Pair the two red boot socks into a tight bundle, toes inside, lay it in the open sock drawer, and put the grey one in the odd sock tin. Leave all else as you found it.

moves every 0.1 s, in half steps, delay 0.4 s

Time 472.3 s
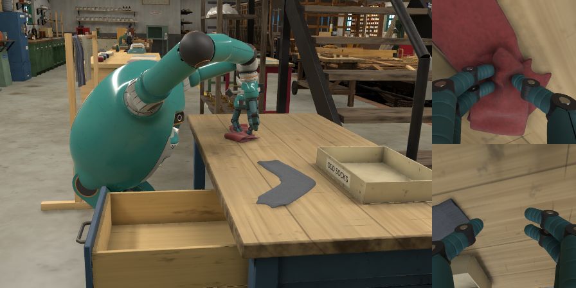C514 R536576615517598502501498600050t500465645i512533646m488533646e489513550 L533598683503600498588496452020t500518646i512481646m488482646e529531758

Lt500494499i500505500m500506500
Lt500493499i500505500m500506500
Lt500493499i500505500m500507499
Lt500498499i500506500m500508499
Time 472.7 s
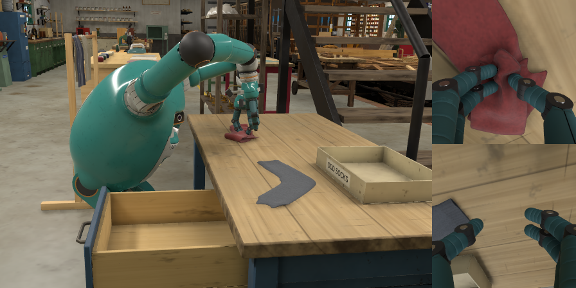C514 R536576615517598502501498600050t500465645i512533646m488533646e489513550 L533598683503600498588496452011t500513646i512484647m488486647e529531758

Li500506500m500508499
Li500507499m500503498
Li500507499m500502498
Li500507499
Lt500498499i500504499
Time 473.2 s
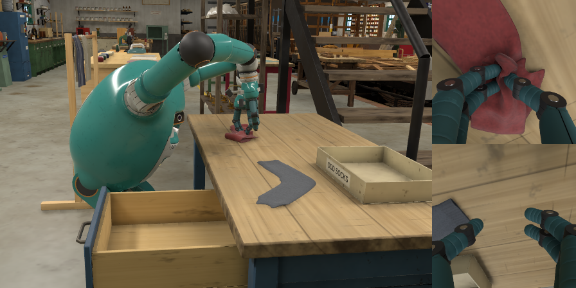C514 R536575615517598502501498600050t500465645i512533646m488533646e489513550 L533598683503600498588496452003t500510647i512489647m488490648e529531758

Lt500489495i500508496m500510496
Lt500479489i500515492m500517492
Lt500472484i500520489m500522489
hold
hold
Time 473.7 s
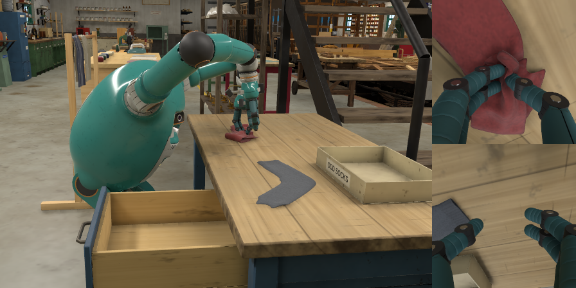C514 R536576615517598502501498600050t500465645i512533646m488533646e489513550 L533598683503600498588496452002t500511646i512493648m488490647e529531758

L498500499t500475485
L494486492502504501500
L493472483502510501500
L493472483502510501500
L495480488500506500500
hold
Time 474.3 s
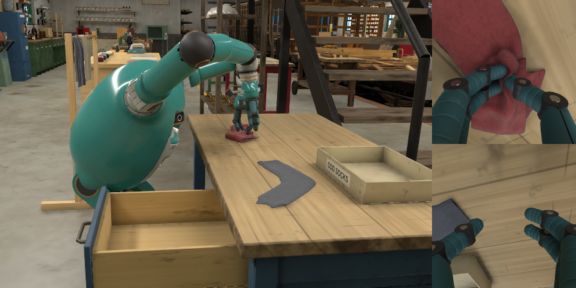C514 R536576615517598502501498600050t500465645i512533646m488533646e489513550 L533598683504600498588496452000t500508645i512495646m488492647e529531758

L501498498
hold
L500500500
L499500498500502500500
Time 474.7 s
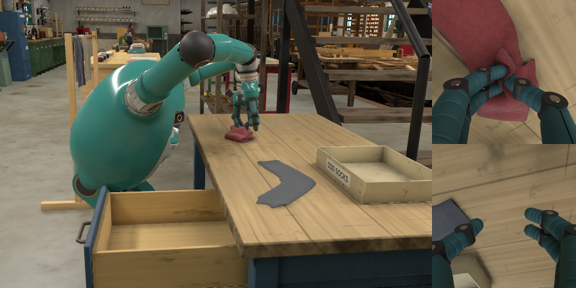C514 R536576615517598502501498600050t500465645i512533646m488533646e489513550 L532593680503600499585497447000t500508645i512495646m488493646e530529755

L493500483501512502500e506492479
L485500466503520503500
L483504459501522502500
L484508464501520502500
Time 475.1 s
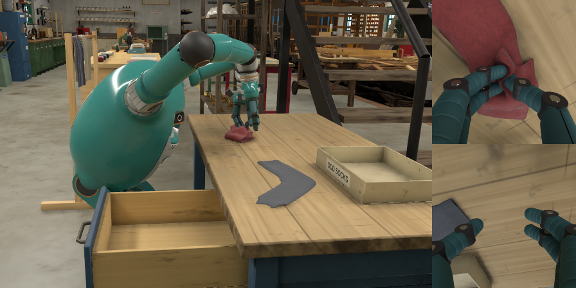C514 R536576615517598502501498600050t500465645i512533646m488533646e489513550 L532592679503600498585496447000t500508645i512495646m488493646e530528755

L489510474501514502500
L493508483499508502500
L496504493
L499502498500502500500
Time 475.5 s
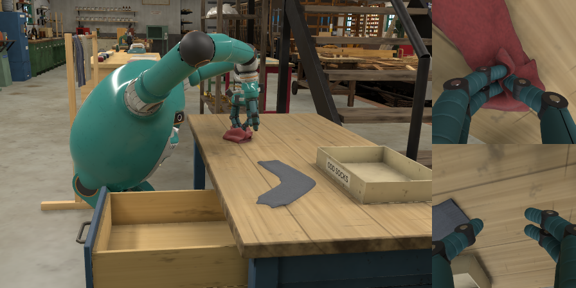C514 R536576615517598502501498600050t500465645i512533646m488533646e489512550 L528593672501600499576499435000t500508645i512495646m488493646e533528748

hold
L500500500
hold
L499498504500498500500
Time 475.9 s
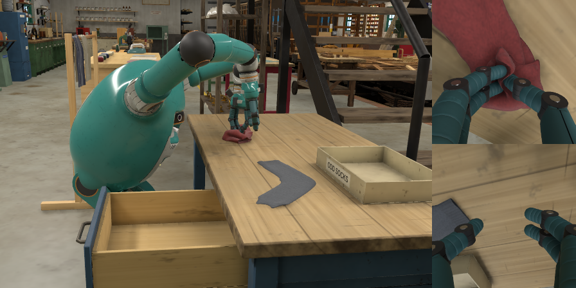C514 R536576615517598502501498600050t500465645i512533646m488533646e489512550 L527594669500600500573500431000t500508645i512495646m488493646e534529743

L501494517500484500500
L501488532500470500500
L502488540500464500500
L502494540500464500500
L503506539500464500500
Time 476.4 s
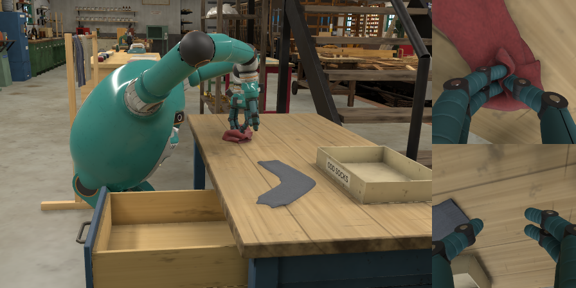C514 R536576615517598502501498600050t500465645i512533646m488533646e489512550 L527594669500600500573500431000t500508645i512495646m488493646e534529743

L501514538502466501500
L501514532502472501500
L500510521500480500500
L499506510500490500500e493494510
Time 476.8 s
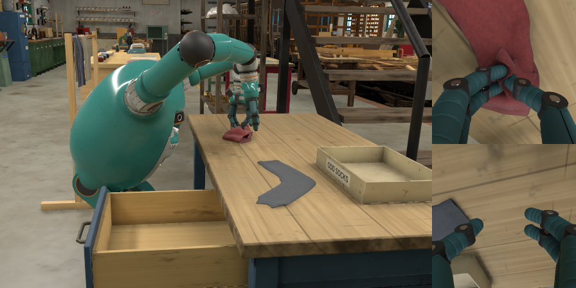C514 R536576615517598502501498600050t500465645i512533646m488533646e489512550 L527592678500600499589500454000t500508645i512495646m488493646e531527752

hold
hold
hold
L508502502
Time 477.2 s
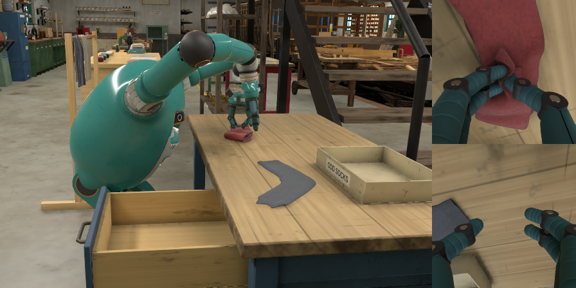C514 R536576615517598502501498600050t500465645i512533646m488533646e489512550 L527595684500600500596500472000t500508645i512495646m488493646e528528758

L511506504
hold
L504502501
L502500501
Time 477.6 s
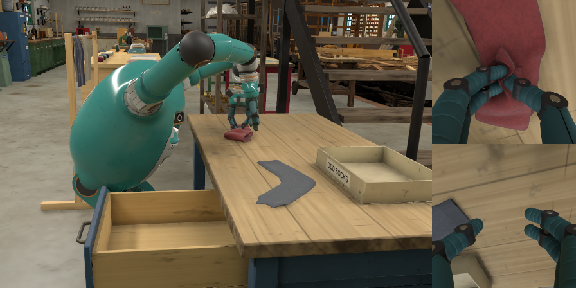C514 R536576615517598502501498600050t500465645i512533646m488533646e489513550 L528595684500600500596500472000t500508645i512495646m488493646e528527758

hold
hold
Lt500486491i500509494m500511494
Lt500506498i500491499m500493498
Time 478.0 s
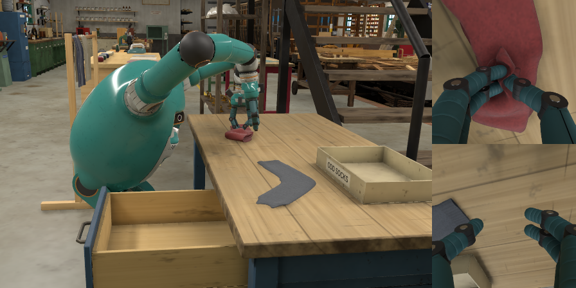C514 R536576615517598502501498600050t500465645i512533646m488533646e489513550 L529596685500600500596500472000t500508645i512495646m488493646e528528759

Lt500520501i500479501m500481500
Lt500522502i500476502m500479501
Lm500483501
Lt500507500i500492500m500493500
Li500498500m500498500
L500496500
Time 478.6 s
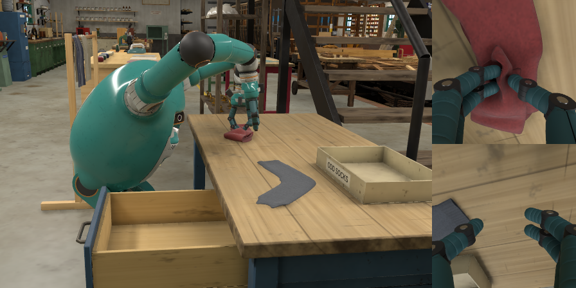C514 R536576615517598502501498600050t500465645i512533646m488533646e489513550 L529596685500600500596500472009t500513644i512488645m488487645e528528759

L498480499500502500500
L499464498500504500500
L500464494502512501500
L499472491504520501500
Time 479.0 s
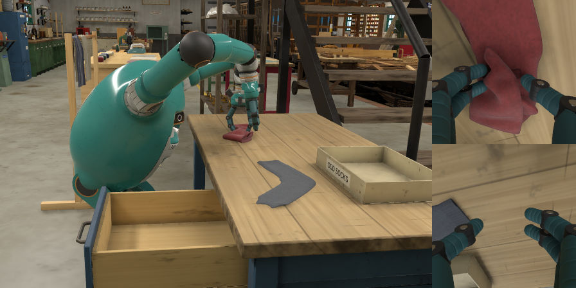C514 R536576615517598502501498600050t500465645i512533646m488533646e489513550 L529596685500600500596500472041t500530645i512472647m488472646e528528759

L495478488504526501500
L496480486502528501500
L496482486502530501500
L495484488504528501500
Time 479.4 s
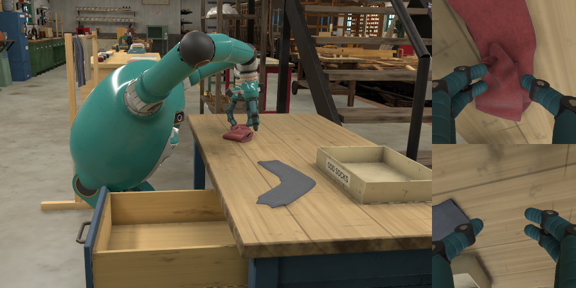C514 R536575615517598502501498600050t500465645i512533646m488533646e489513550 L529590684500600501595500468041t500530645i512472647m488472646e527526758

L497488491504522501500
L498492493502514501500
L499496498500508500500
hold
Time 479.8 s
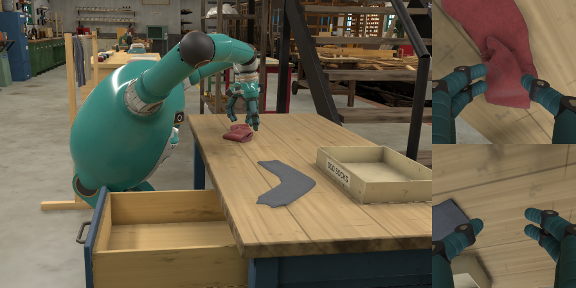C514 R536576615517598502501498600050t500465645i512533646m488533646e489513550 L528585681500600503584502446041t500530645i512472647m488472646e529524754

hold
hold
L499502496502514501500e503498490
L497500489504530501500
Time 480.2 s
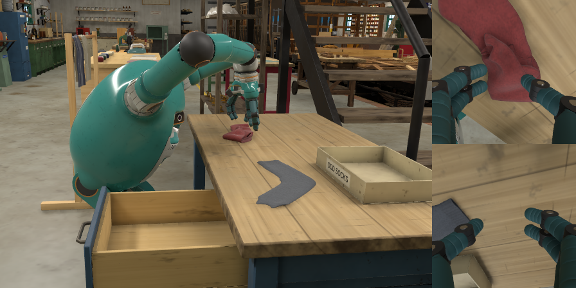C514 R536576615517598502501498600050t500465645i512533646m488533646e489513550 L527583680500600505579503438041t500530645i512472647m488472646e529524752

L496500486504536501500
L495500488504536501500
L497500489504534501500
L497500489504534501500e506498481
L495500488504536501500e506500479
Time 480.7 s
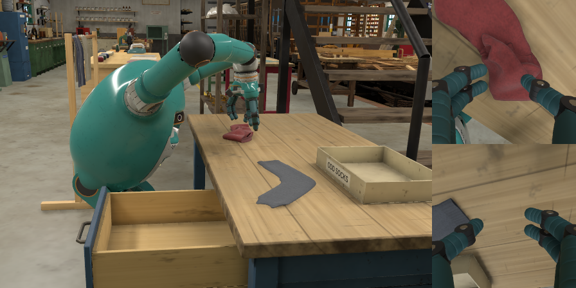C514 R536575615517598502501498600050t500465645i512533646m488533646e489513550 L527583679500600506571505430041t500530645i512472647m488472646e530524750

L495500488504536501500e506500479
L495500488504534501500
L495500490504534501500
L495502490504536501500
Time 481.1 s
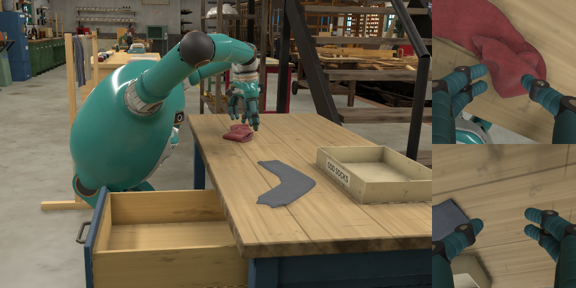C514 R536576615517598502501498600050t500465645i512533646m488533646e489513550 L526583677500600509553507415041t500530645i512472647m488472646e532524745

L497500489504536501500
L495500488504534501500
L495500488504534501500
L495502488506536502500
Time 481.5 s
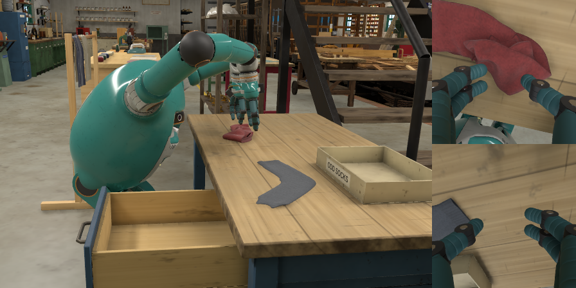C514 R536576615517598502501498600050t500465645i512533646m488533646e489512550 L525583674503599512525511404041t500530645i512472647m488472646e534524741

L497500489506536502500
L495500488504536501500e503500484
L495500488501534502500e500496487
L495500490504534501500
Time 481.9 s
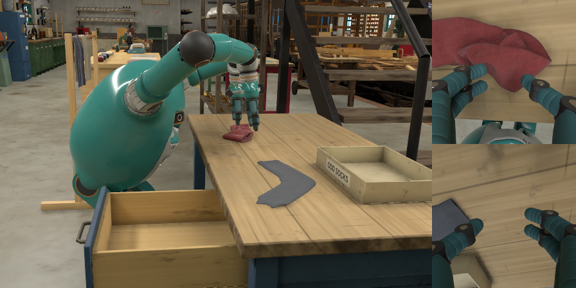C514 R536576615517598502501498600050t500465645i512533646m488533646e489512550 L524583672505599514498514401041t500530645i512472647m488472646e535525736

L495500490504534501500
L497500489504534501500
L497500491504530501500
L498500493502522501500
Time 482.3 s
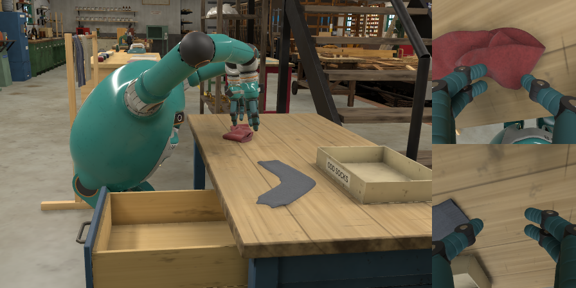C514 R536576615517599502501498600050t500465645i512533646m488533646e489513550 L524583669508598516471517406041t500530645i512472647m488472646e536526732

L499500496502514501500
L499500498502508501500
hold
hold
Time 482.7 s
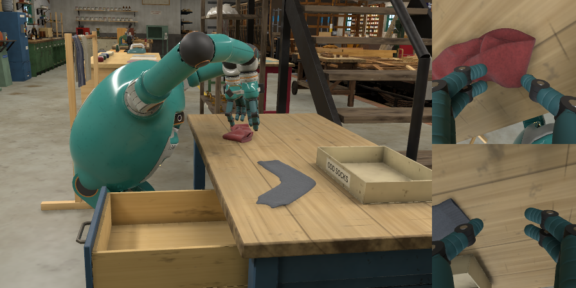C514 R536576615517598502501498600050t500465645i512533646m488533646e489513550 L523583667511598517451520415041t500530645i512472647m488472646e536526729

hold
L495536494
L492568491
L494568492
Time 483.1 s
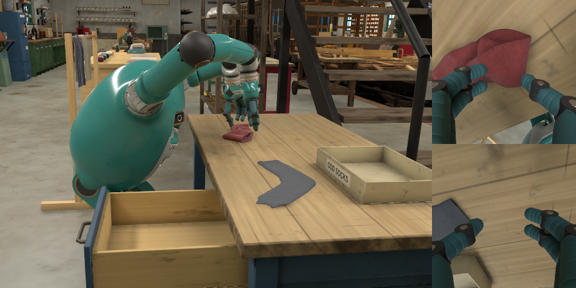C514 R536576615517598502501498600050t500465645i512533646m488533646e489513550 L522583666512598517443521421041t500530645i512472647m488472646e536527728

L495552494
L497536497
L498520499e502504501
L500510500
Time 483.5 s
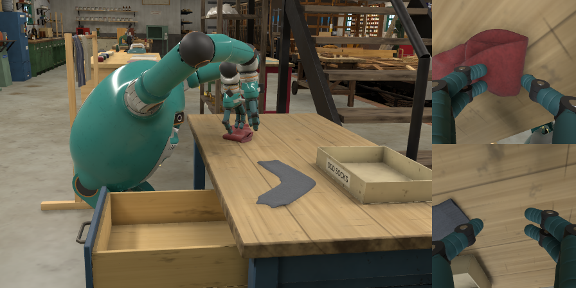C514 R536576615517599502501498600050t500465645i512533646m488533646e489513550 L522593665512598517443521421041t500530645i512472647m488472646e538531726

L501508502500500500500
L501508502
Lt500502502i500501500m500501500
Lt500499501i500504500m500504500
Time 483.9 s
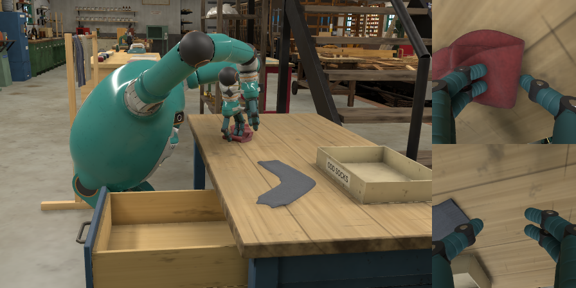C514 R536575615517598502501498600050t500465645i512533646m488533646e489513550 L521598664512598516443520421039t500528644i512472647m488472646e539535724

Lt500497501i500505500m500505500
Lt500497501i500505500m500505500
Lt500496501i500505500m500505500
Lt500496501i500505500m500505500
Lt500496500i500505500m500505500
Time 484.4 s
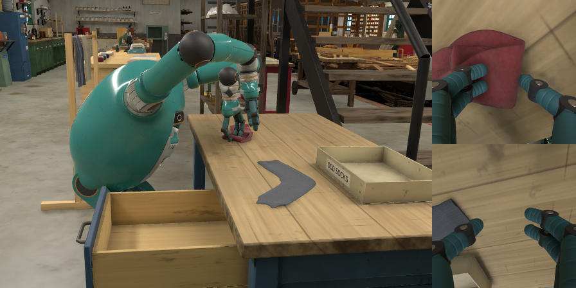C514 R536576615517598502501498600050t500465645i512533646m488533646e489513550 L521598664512598515443519420037t500527645i512473647m488473646e539535725

Lt500495500i500505500m500505500
Lt500495500i500506500m500505500
Li500506500m500505500
Lt500496501i500506500m500506500
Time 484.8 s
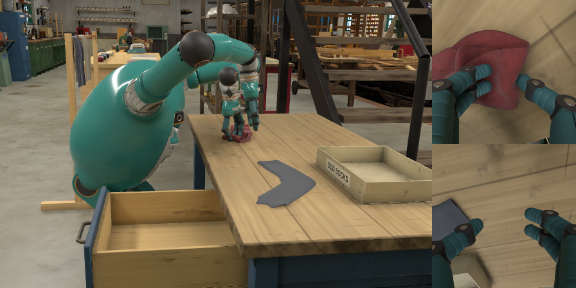C514 R536576615517598502501498600050t500465645i512533646m488533646e489513550 L521598664512598515443519420029t500524645i512477647m488477647e539535725

Lt500496500i500507499m500506499
Lt500495500i500507499m500507499
Lt500495500i500507499m500507499
Lt500495500i500501500
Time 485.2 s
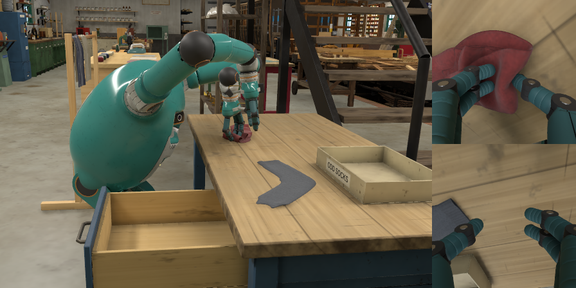C514 R536576615517598502501498600050t500465645i512533646m488533646e489513550 L521599664512598516443520420020t500518645i512481647m488481647e539535725

Lt500495500m500501500
Lt500494499
Lt500494499
Lt500494499
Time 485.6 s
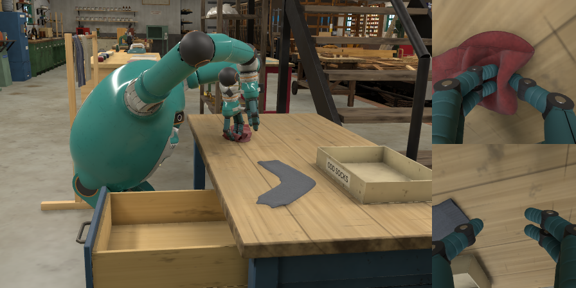C514 R536575615517598502501498600050t500465645i512533646m488533646e489513550 L521599664513598517443521420011t500513646i512485647m488485647e539535724

Lt500494499
Lt500494499m500502499
Lt500494497i500506498m500506498
Lt500485492i500514495m500515495
Lt500477485i500521491m500522491
Lt500475484i500522490m500523490
Lt500476485i500521491
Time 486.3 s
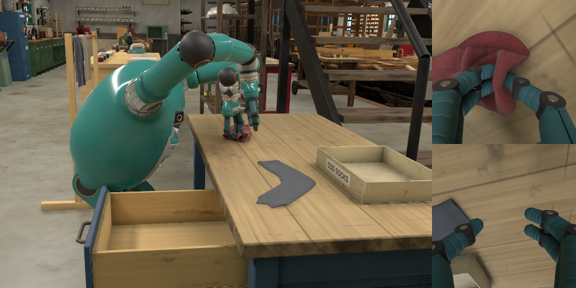C514 R536576615517598502501498600050t500465645i512533646m488533646e489513550 L521599664513598517443521420005t500506645i512485647m488484647e539535724

hold
L499504502497498503500
L509490513487494509500
L519476527477490514500
L525468535472488517500
L523464534471488518500
L524464532471488518500
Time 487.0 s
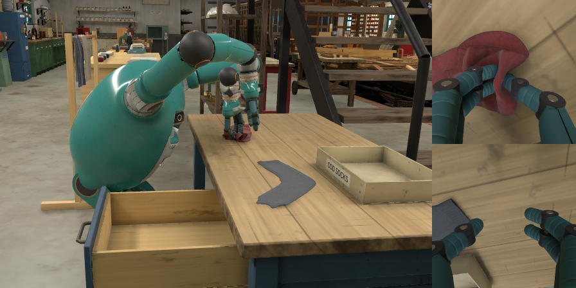C514 R536576615517598502501498600050t500465645i512533646m488533646e489513550 L521599664512598516443520420002t500505645i512486646m488485646e539535725

L524468532472488517500
L519476533473486515500
L514484536473482513500
L507494538474480509500
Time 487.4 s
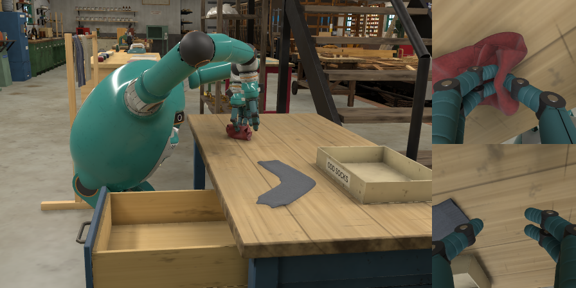C514 R536575615517598502501498600050t500465645i512533646m488533646e489513550 L526591671498600495450495413002t500505645i512487646m488487646e536536746

L503502539475478507500
L500508540475478507500
L500510540474476504500
L500510540473476506500
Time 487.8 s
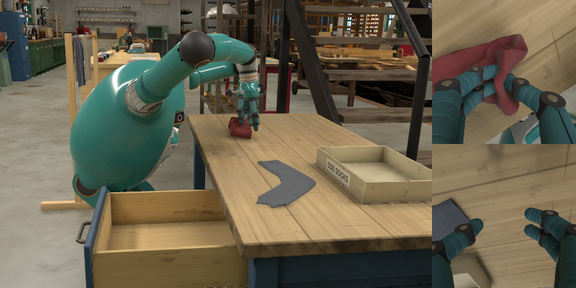C514 R536576615517598502501498600050t500465645i512533646m488533646e489513550 L529587678491597476461474412002t500506645i512487646m488487646e527539765

L500510540475476507500
L500510540475476505500
L500510540475476505500
L500510540475478505500
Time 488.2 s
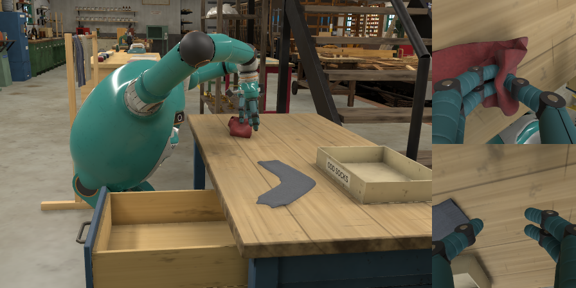C514 R536576615517598502501498600050t500465645i512533646m488533646e489513550 L530588687493588454479453414002t500506645i512487646m488487646e513541783

L502508536478480504500
L501506525484484504500
L501506517491490503500m500519492
L501504509496496501500
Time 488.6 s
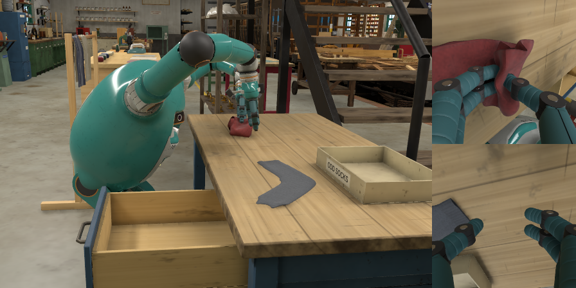C514 R536576615517598502501498600050t500465645i512533646m488533646e489513550 L530590694499579439494439421001t500506645i512487646m488487646e494538794

hold
hold
Lt500477485i500519492m500518492
Lt500488492i500510496m500510496
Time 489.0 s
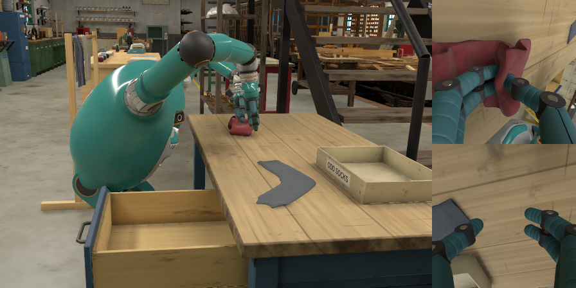C514 R536576615517598502501498600050t500465645i512533646m488533646e489513550 L530591700504571430504430429001t500506645i512487646m488487646e482532797

Lt500510499i500493500m500493500
Lt500523501i500481501m500481501
Lt500527501i500479501m500478501
Lt500522501m500484501
Lt500510500i500493500m500493500
Lt500502500i500498500m500497500
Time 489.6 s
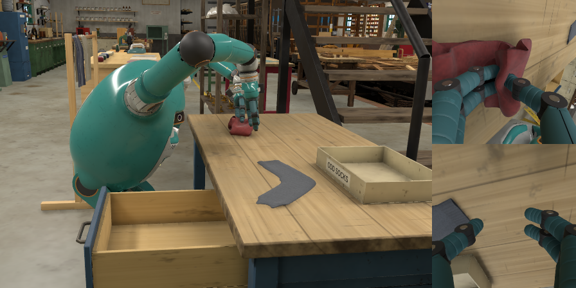C514 R536576615517598502501498600050t500465645i512533646m488533646e489513550 L530592700505571430505430429004t500508644i512487645m488487646e481532798

L499498504m500498500
L499490525506500500500
L497480543515500500500m500499500
L497466539522500503500m500501500
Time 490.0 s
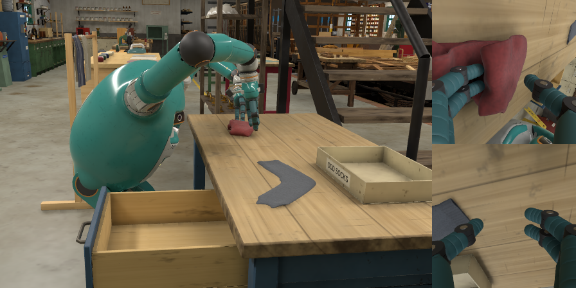C514 R536576615517598502501498600050t500465645i512533646m488533646e489513550 L530592700505571430505429429050t500535646i512467647m488468647e481532798

L497456522526502504500m500501500
L499452502530504503500
L498454485534506500500
L499466477534510498500
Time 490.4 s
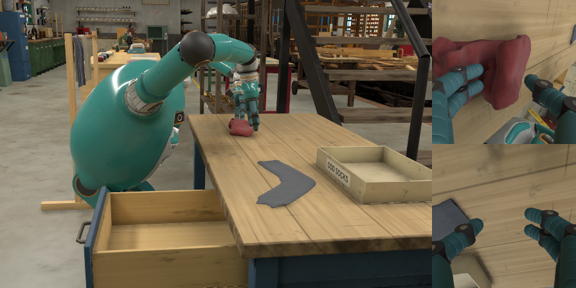C514 R536576615517598502501498600050t500465645i512533646m488533646e489513550 L529589706505575433505433426051t500534646i512467647m488466647e477529798

L500482473532514497500e603528465
L501494471530516497500
L501498471530518497500
L501500471530520497500
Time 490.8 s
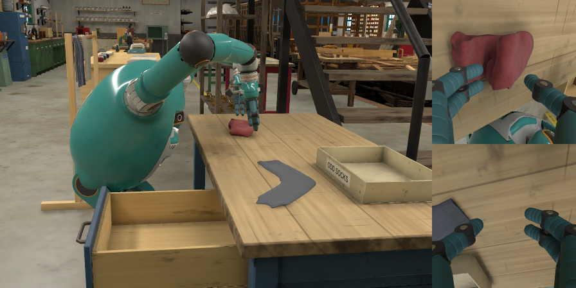C514 R536576615517598502501498600050t500465645i512533646m488533646e489513550 L529579707503588452504452413050t500534646i512467647m488467647e484532796

L499500470530520497500
L499500470531518495500
L499502470531518495500
L499504468531518495500
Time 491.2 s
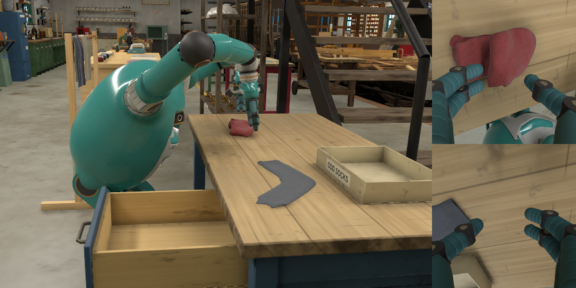C514 R536576615517599502501498600050t500465645i512533646m488533646e489513550 L529577702501596473493473404050t500534646i512467647m488467647e506537787

L499506468531516495500e548480418
L500514466529512494500e535466421
L502522467527508494500e527468425
L502522473521504494500e519476439
